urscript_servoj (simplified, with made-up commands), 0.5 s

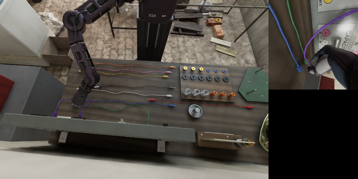R joints 86 51 -121 79 27 -59 52, 581 -435 38, -3 -72 -70, 100 -3 -1, 11, tips 13 23 105, 12 56 106, 5 37 62, -8 34 55, -18 33 50. Torso joints 688. Base. Camera 750 -63 739, -36 -6 -93, -9 100 -3
servoj([1.4957, 0.8890, -2.1112, 1.3708, 0.4704, -1.0255, 0.9146])
rq_move(220)
set_thumb([0.013, 0.023, 0.105])
set_index([0.012, 0.056, 0.106])
set_middle([0.005, 0.037, 0.062])
set_ring([-0.008, 0.034, 0.055])
set_little([-0.018, 0.033, 0.050])
set_torso([0.688])
set_base([0.000, 0.000, 0.0000])

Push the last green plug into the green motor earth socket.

servoj([1.4568, 0.8757, -2.0898, 1.2615, 0.4880, -0.8909, 0.8975])
rq_move(219)
set_thumb([0.013, 0.022, 0.104])
set_index([0.013, 0.056, 0.106])
set_middle([0.005, 0.036, 0.062])
set_ring([-0.008, 0.034, 0.056])
set_base([0.000, 0.000, 0.0004])
